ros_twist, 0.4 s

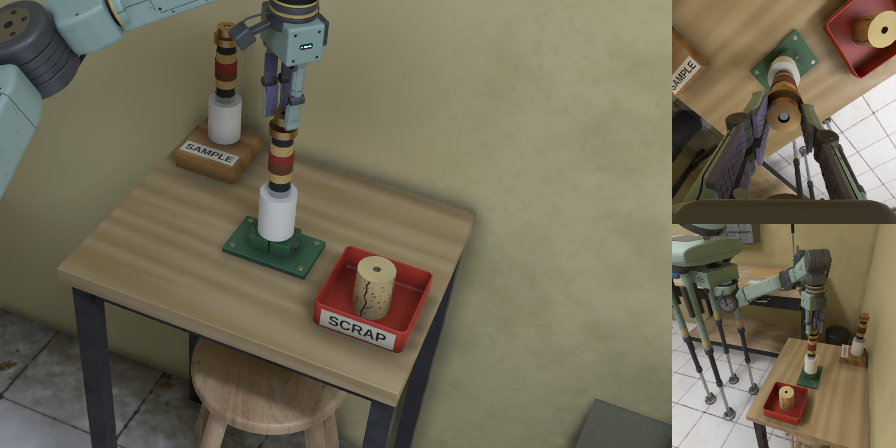R 772 -66 260, 0 0 -100, -42 -91 0, 30. Camera -56 -686 920, 66 41 -64, 59 -80 10

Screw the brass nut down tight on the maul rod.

twist: {linear: {x: 0.000, y: 0.000, z: 0.000}, angular: {x: 0.00, y: 0.00, z: -0.11}}
gripper: {position: 0.023}
